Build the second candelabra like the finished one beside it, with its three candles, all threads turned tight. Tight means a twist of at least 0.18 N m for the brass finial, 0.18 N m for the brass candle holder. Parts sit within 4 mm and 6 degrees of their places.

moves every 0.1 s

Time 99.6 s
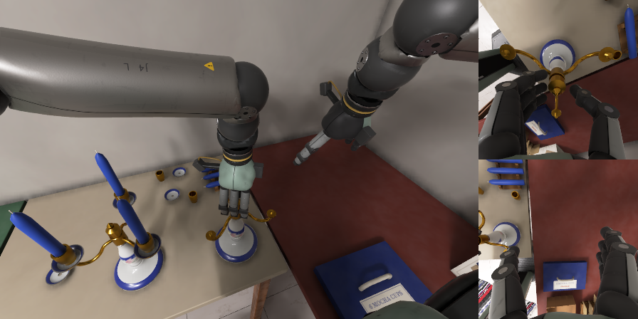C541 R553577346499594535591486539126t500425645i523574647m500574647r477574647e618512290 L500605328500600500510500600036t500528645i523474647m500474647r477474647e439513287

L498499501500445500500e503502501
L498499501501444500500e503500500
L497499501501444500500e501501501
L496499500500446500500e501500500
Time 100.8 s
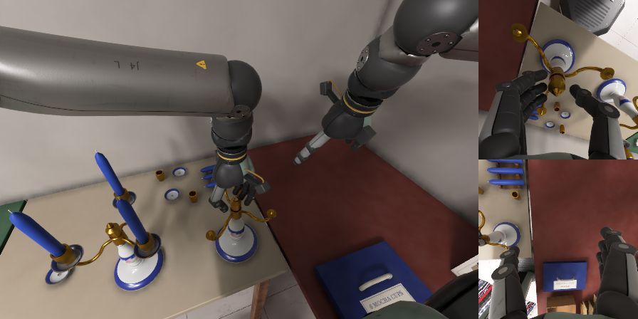C541 R553577346499594535591486539126t500425645i523574647m500574647r477574647e618511290 L497604328499600500431500427036t500528645i523474647m500474647r477474647e438512286

L499499496501445500500t500497500i500504500m500505500r500505500e498503502
L499499496501445500500t500493500i500508500m500508500r500508500e498503502
L499499496500462500500t500490500i500511500m500511500r500511500e499504502
L499500497500483500500t500489501i500512500m500511500r500511500e500503501
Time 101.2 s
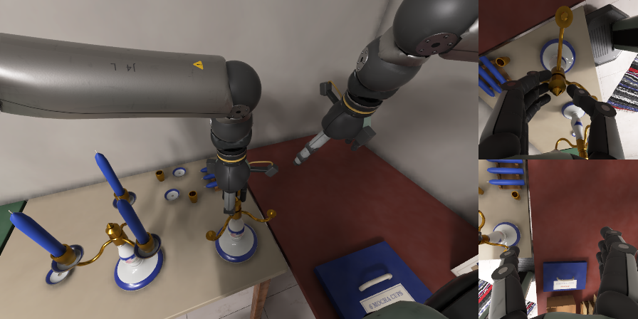C541 R553577346499594535591486539126t500425645i523574647m500574647r477574647e618511290 L496604327499600500490500401024t500521645i523483647m500479648r477483647e436514287

Lt500490500i500506499m500500499r500506499
Lt500499500i500502500m500503499
L500499498500502500500t500495497i500503498m500508497r500502498
L500499500500517499500t500491495i500506497m500512496r500504498
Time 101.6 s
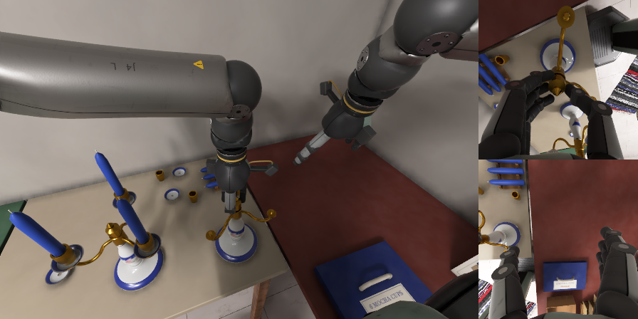C541 R553577346499594535591486539126t500425645i523574647m500574647r477574647e618511290 L496604327499600500487500401021t500519645i523485647m500480648r477488645e436514287

L500499501500539499500t500491496m500511497
L500499501500551500500t500490497i500505499m500511497e508488494
L501499501500554500500t500489496i500505499m500511497r500502500
L502499500500555500500t500488495i500506498m500512496r500502499e510486492
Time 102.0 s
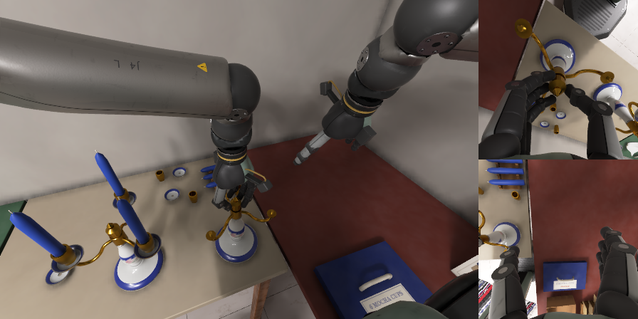C541 R553577346499594535591486539126t500425645i523574647m500574647r477574647e618512290 L497605329500600500423500436020t500518645i523486646m500480648r477491644e438510285

L502499500500556499500t500490496i500505498r500501500
L503499500500555499500t500488495i500505498r500501500
L503498499501554499500t500487495i500506498m500513496r500502500e512488491
L503498498501555500500
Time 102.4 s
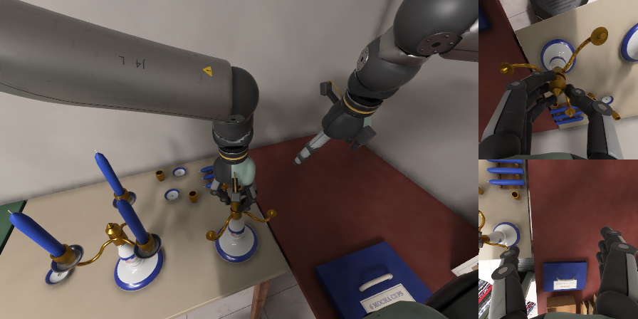C541 R553577346499594535591486539126t500425645i523574647m500574647r477574647e619511290 L498604329501600501401501513020t500518644i523487646m500480647r477493644e443504281

L503498497500556500500
L503499497500554500500e514489491
L503499496500555499500
L502498496500554499500
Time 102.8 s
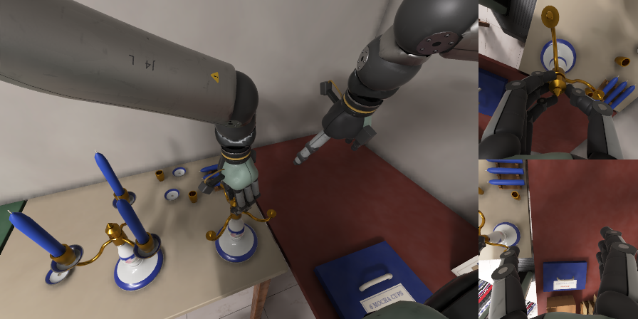C541 R553577346499594535591486539126t500425645i523574647m500574647r477574647e618511290 L499605329501600500442501581020t500518645i523487646m500481647r477494644e448498277

L502499495500556500500e507496497
L501499495500556500500e503499500
L500499495500555499500e500501501
L500498495500555499500e500501500
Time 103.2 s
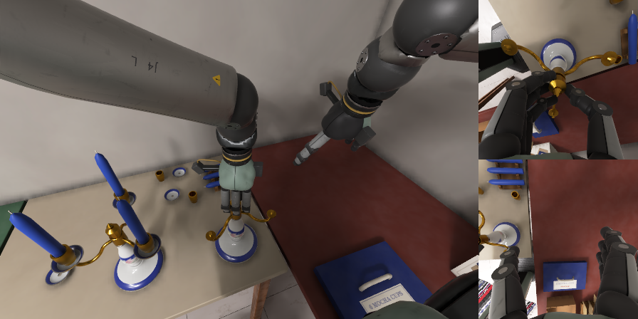C541 R553577346499594535591486539126t500425645i523574647m500574647r477574647e618511290 L500605328501600499521501598020t500518645i523487646m500481648r477494644e450497275

L499498495501554500500e502500499
L498499495501556500500e502499499
L498499495500556500500e501500500
L497498496500556500500e500500500
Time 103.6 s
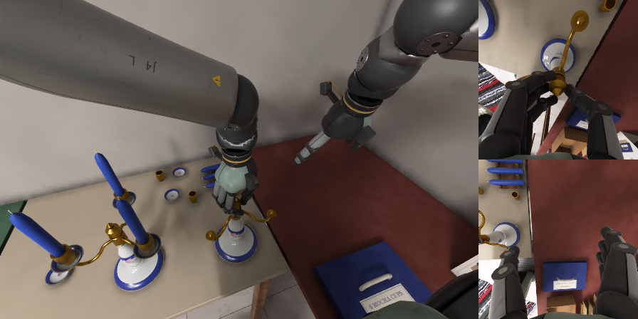C541 R553577346499594535591486539126t500425645i523574647m500574647r477574647e618511290 L499605326500600499586501551020t500518644i523487646m500481648r477494644e450497275

L497499496500555500500e500499499
L496499497500554500500e501499499
L496498498500554499500i500504499m500512497e499500500
L496499498500555499500t500494498i500502500m500505499e497502502
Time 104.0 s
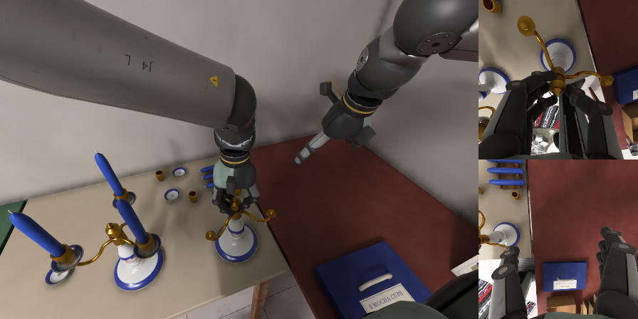C541 R552577346499594535591486539126t500425645i523574647m500574647r477574647e618511290 L498605326500600499596500472020t500518645i523487646m500480648r477494644e449496274

L496499499501556499500t500501500i500500499m500501500e497502502
L496499500501556500500i500500499m500500499r500499500e502499499
L497499500500555500500t500501500i500499500m500499500
L499499500500538500500t500501500i500499500r500498500
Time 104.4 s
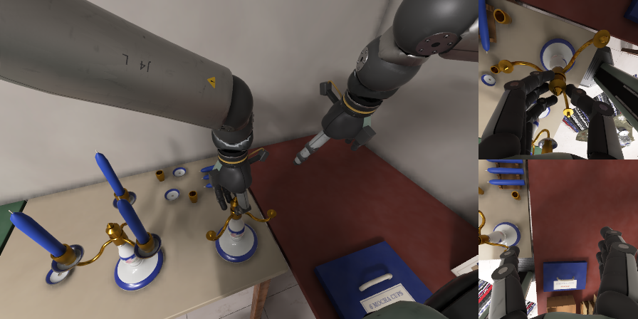C541 R553577346499594535591486539126t500425645i523574647m500574647r477574647e618511290 L497605327499600500547500412024t500520645i523485646m500479648r477493644e450495273

Lt500502500i500498500m500498500r500497500
L500499498500487500500t500506500i500494500m500495499r500492501
L500499497500462500500t500509500i500489500m500492498r500485502
L501499497500449499500t500507500i500491500m500495499r500485502
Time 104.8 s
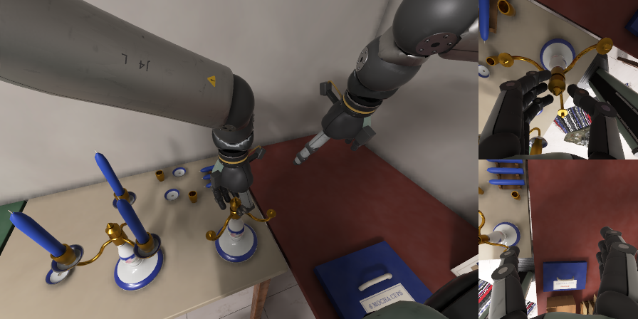C541 R552577346499594535591486539126t500425645i523574647m500574647r477574647e618511290 L497605326499600499571500430035t500526645i523478646m500473647r477483645e449496274

L502499498500445500500t500503500m500499499
L503499499500445500500t500501500r500494501
L503499498500444500500m500502500
L502499499500445500500
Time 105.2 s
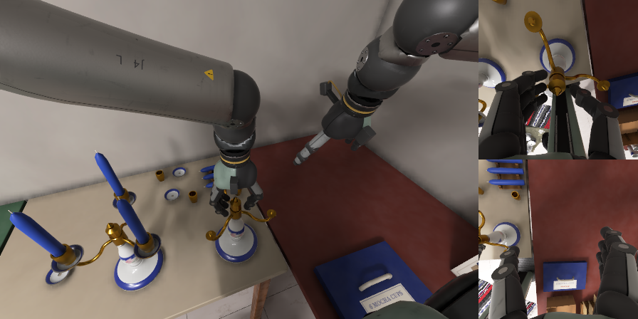C541 R553577346499594535591486539126t500425645i523574647m500574647r477574647e618511290 L499605326501600499600499505037t500528645i523474646m500473646r477475647e443501279

L502499500500445501500r500499500
L502500501500444501500
L501500501500445501500
L500499501500445500500
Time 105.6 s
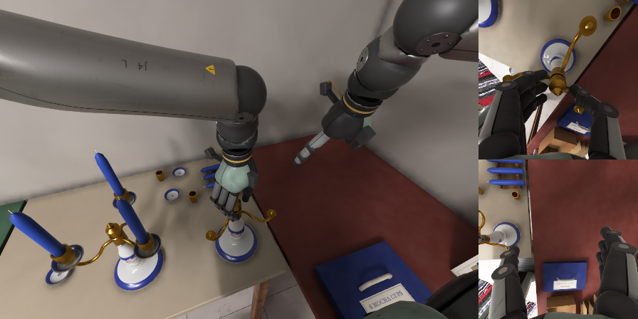C541 R553577346499594535591486539126t500425645i523574647m500574647r477574647e618511290 L499605327500600499564500577036t500528645i523474646m500474647r477474647e441508284

L500499502500445500500e499510506
L499500501500445501500
L499499501500446501500
L499499501500444500500e499508505
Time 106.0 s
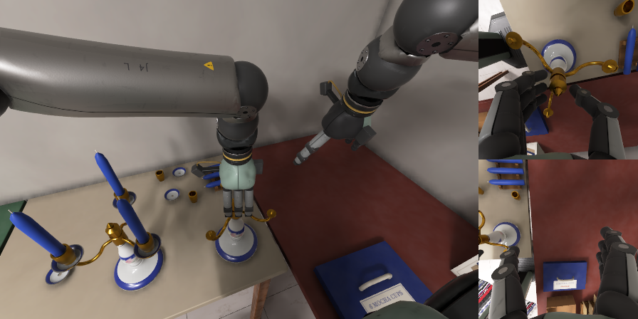C541 R553577346499594535591486539126t500425645i523574647m500574647r477574647e618511290 L499604328500600499486501599036t500528645i523474646m500474647r477474647e439513287

L497499501500445500500e501503502
L497499501500445501500e501500500
L497499500500445500500e502500500
L497499500500445500500e500498499
